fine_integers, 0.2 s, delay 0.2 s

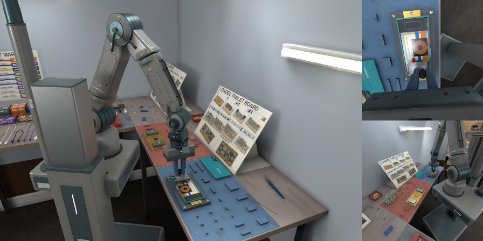R -38 -349 62, 0 0 -100, -47 88 0, 17. Base. Camera -817 -456 636, 90 12 -41, 12 -99 0
-3830,-34871,6206,-7675,30450,-18,1656,0,0,0

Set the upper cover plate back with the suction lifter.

-3614,-34332,5761,-7666,30431,30,0,3,-5,1
